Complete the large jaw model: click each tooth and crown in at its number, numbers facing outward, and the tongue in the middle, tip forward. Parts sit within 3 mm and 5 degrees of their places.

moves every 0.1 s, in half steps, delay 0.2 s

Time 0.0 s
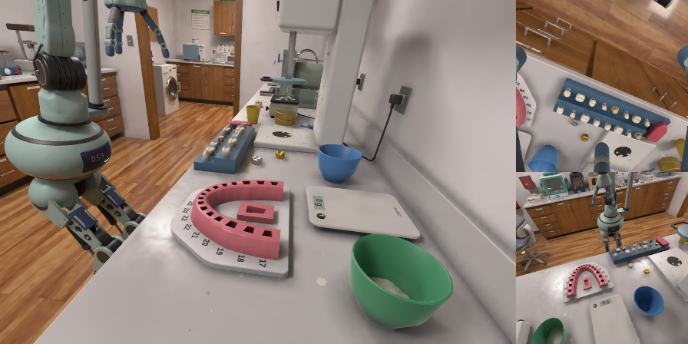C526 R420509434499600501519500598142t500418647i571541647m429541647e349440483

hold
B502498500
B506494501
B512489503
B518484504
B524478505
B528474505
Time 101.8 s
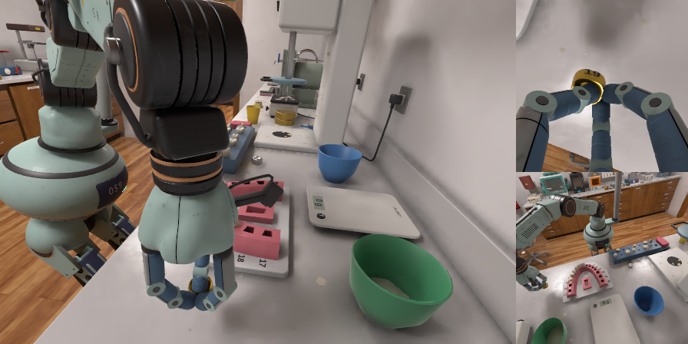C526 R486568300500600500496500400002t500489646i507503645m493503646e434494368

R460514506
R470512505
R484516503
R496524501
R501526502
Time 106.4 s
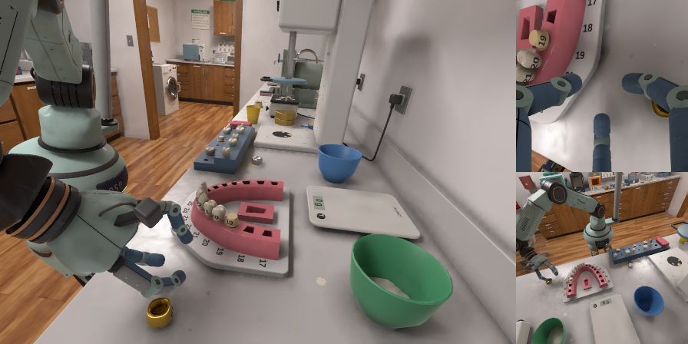C526 R476570318560569541457571445045t500470646i526515647m473515646e415481363

R485498452534558466500
R482504455525546473500
R481508463517532480500
R490508479509518489500
hold
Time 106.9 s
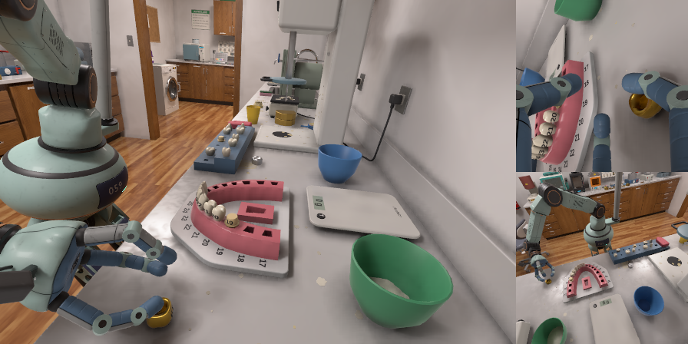C526 R474569307592534518467594491045t500470646i526515647m473515646e407484357

hold
hold
R500512500
R500524500
R502530499
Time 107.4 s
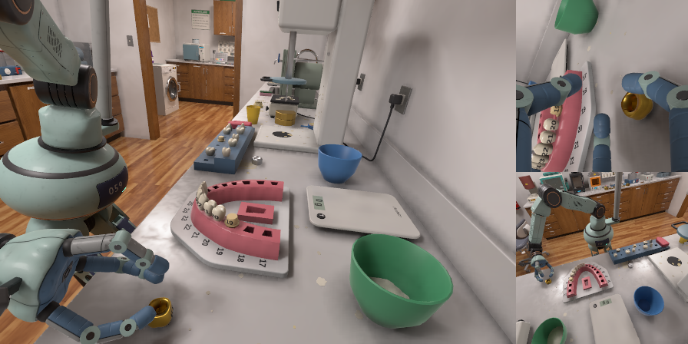C526 R473569305594531514469595496045t500470646i526515647m473515646e406486355

R502530499
R500524500
R500518500
R500510500
R500506500
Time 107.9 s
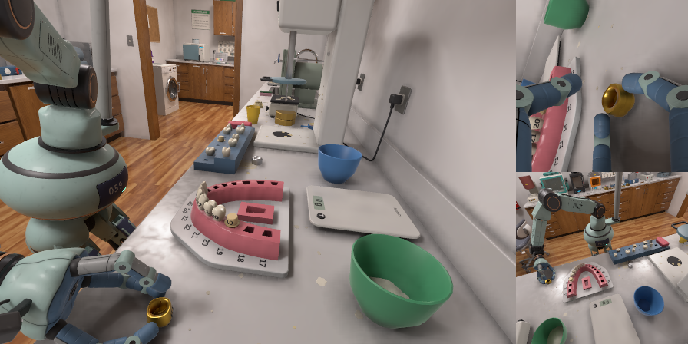C526 R473576305594531514469595496045t500470646i526515647m473515646e407491353

R500504500
Rt500505500i495497500m508496501
Ri495498500
Rt500505500i495498500m504499500
Rt500505500i495498500m503499500
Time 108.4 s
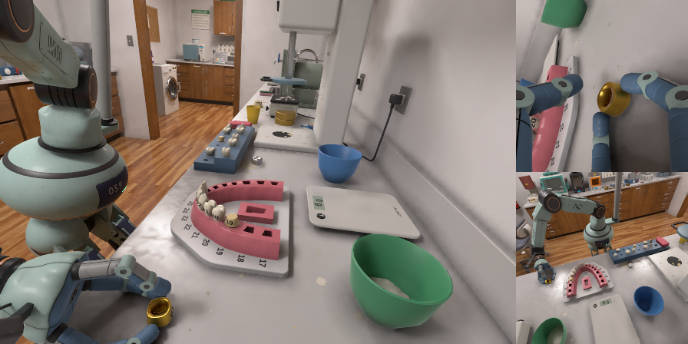C526 R473578305594531514469595495039t500472646i524513647m476513647e407492352

Rt500503499i495498498m506498498
Rt500506498i491495496m511494496
Rt500508496i486493493m516492493
Rt500507497i486493494m515493493
Ri486495494
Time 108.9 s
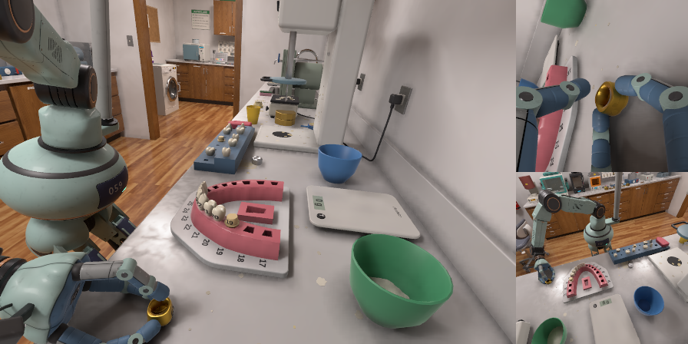C526 R473578305594531514469595495027t500480645i521510646m480509646e407492352

hold
hold
R500490500t500493504i499504501m500505501
R500478500i498504502
R498466501i498505502m500506501
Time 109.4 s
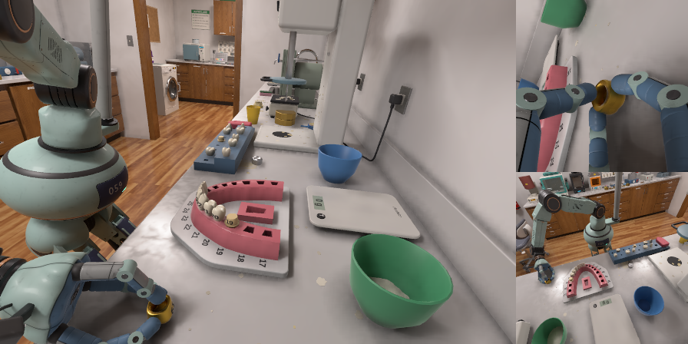C526 R473578305594531514469595495022t500485643i521507645m481506646e407492352

R501460504501498502500i496503500m502505500
R510464518505490506500
R522472534510480515500i496501499m503502500
R529480552516468528500i496500499m504500499
R531486563518462540500i495499499
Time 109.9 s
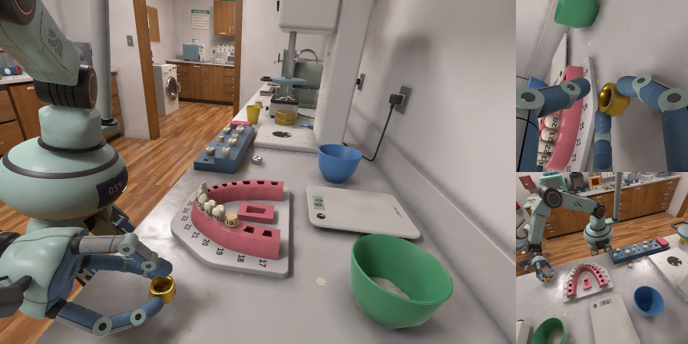C526 R475569308592534519466594496031t500479647i520513648m479514647e407486355

R521496561516462552500i495498498m505498498
R512504556513462563500
R502510538505468570500i495497498m506497498
R496514520495476573500i495498498m506497498
R490516498482486574500i495498498m507497498
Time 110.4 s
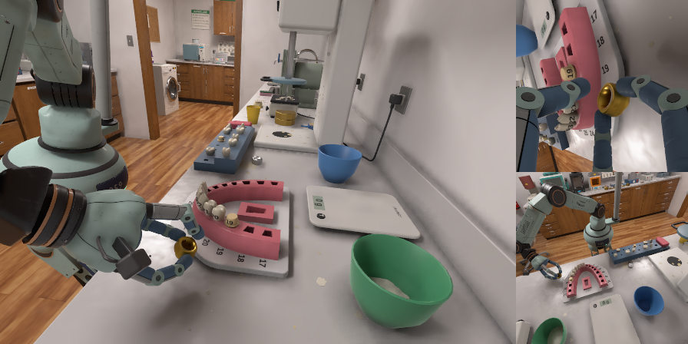C526 R479568324557564552429570492031t500479647i520512647m479513647e415484361

R490516479471492573500i494498497
R496512461460500569500m507498498
R501508449452508563500
R507502444447512554500i493499498
R512496444447514543500m508499498
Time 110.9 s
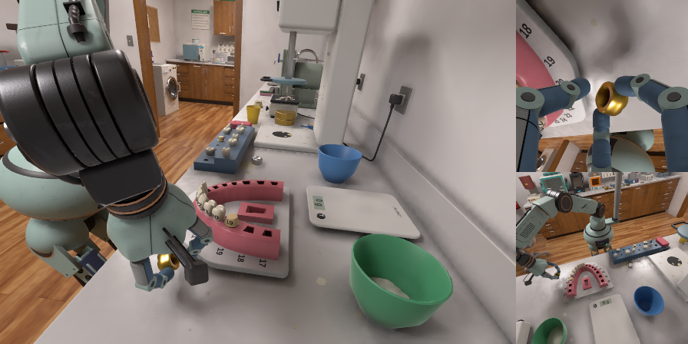C526 R476573320505592540404515477029t500479647i520511647m480511647e427490366

R515498453454512529500m508499497
R512502465463508519500i492499498
R507504481479504510500m508499497
hold
R502502499498500501500i491499497m508499497
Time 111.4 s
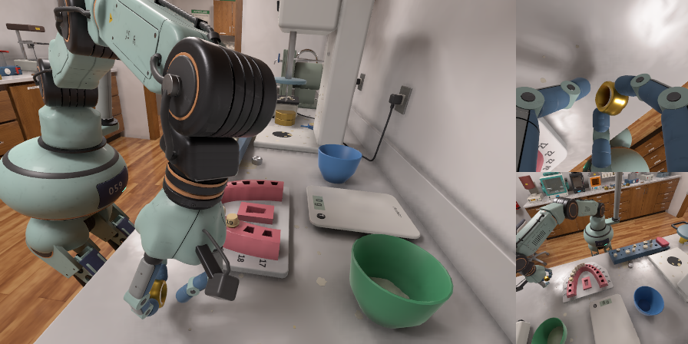C526 R477573306472596499404472493029t500479647i521511647m480510647e437497370

R500500500
R500502500i490499497
R500514500m509500497
R500524500i490499496
R500526500
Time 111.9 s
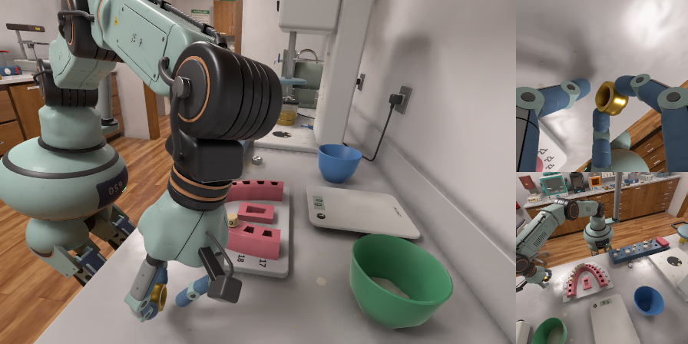C526 R477573305471596498405471494029t500479647i520511647m480510647e438498370

R500520500i490499496
R500516500
R500510500i489499497m510499497
R500506500
hold
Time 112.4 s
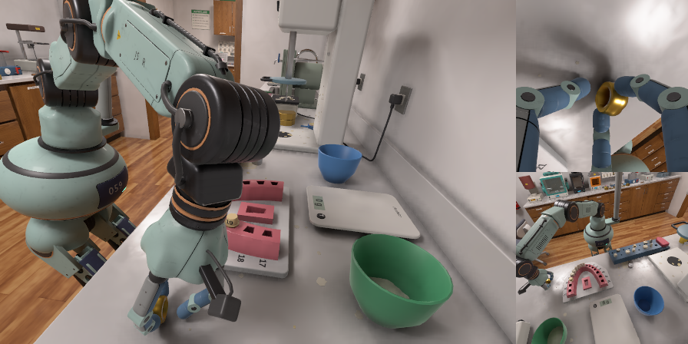C526 R477579305471596498405471493029t500479647i520511647m480511647e439500369

R498504501i489499496
Rm511499496
R500504500
Ri488499496
hold
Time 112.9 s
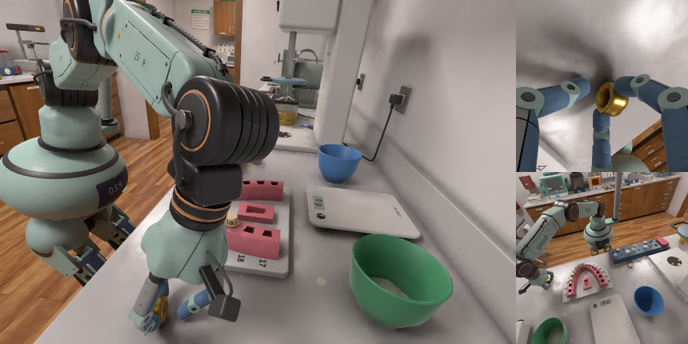C526 R477579305471596498405471493029t500479647i520511647m480511647e439500370

Rm512499496
hold
R501504502t500498500i490500497m510501497
hold
Rt500498500
R500504500
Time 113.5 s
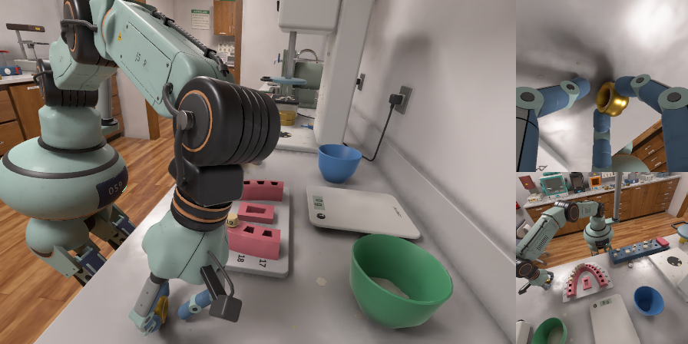C526 R478579305471596498405471493030t500478647i520511647m480512647e439500370

Rm509500497
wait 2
R500504500i490500497m509499497
R503504500t500498500i493501497m506501497
hold
Rt500498500i494501497m505501497
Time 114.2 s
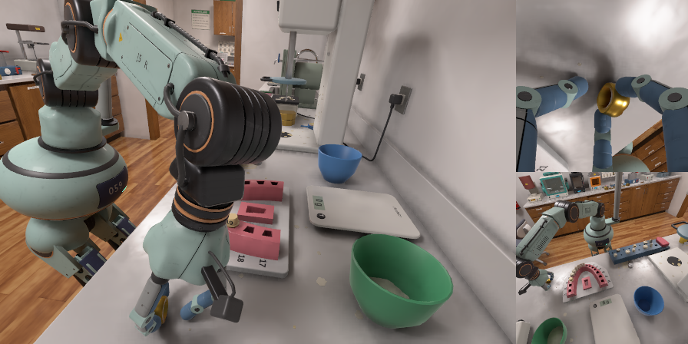C526 R478579305471596498405471493031t500476647i520512647m480512647e439501369

Rt500497500
Ri495500498m505499498
Rt500497501m504499498
Rt500497502i496499499m504499499
Rt500496502
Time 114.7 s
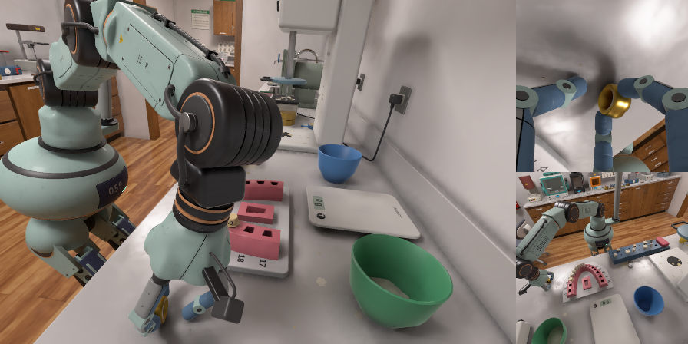C526 R478579305471596498405471493033t500475646i520514646m479514645e439501369

Ri497499499m503499500
hold
Rt500495501i498499499
R503502500t500493501i500500499m501500499
Rt500492501i501500499m500500499
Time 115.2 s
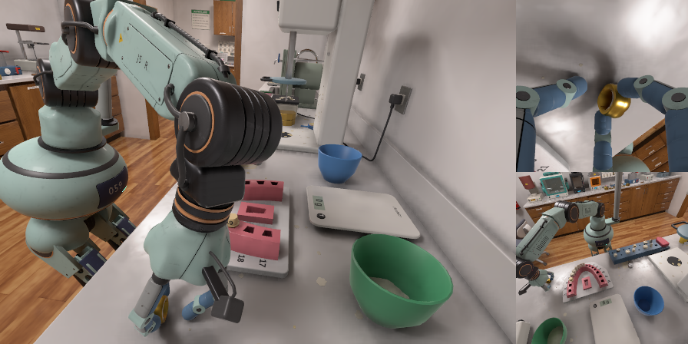C526 R478579305471596498405471493034t500475646i520514646m479513646e439501369

Ri501500500
Rt500494502i501500501m499500500
Rt500494502i501501501
Ri502501501m498501501
Rm497501501
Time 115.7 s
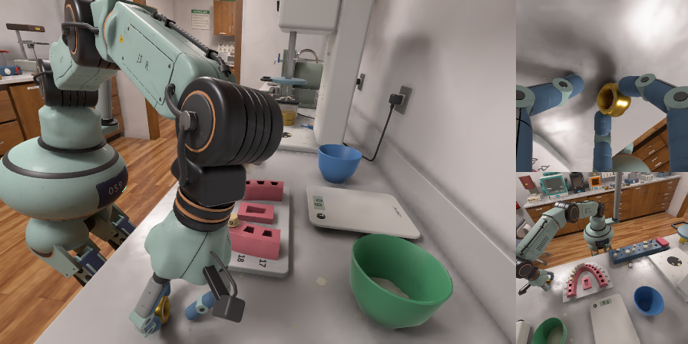C526 R478579305471596498405471493037t500472646i522514646m478513645e439501369

hold
Ri501500500
R503504500t500491502i503501500m497501500
hold
Rt500491502
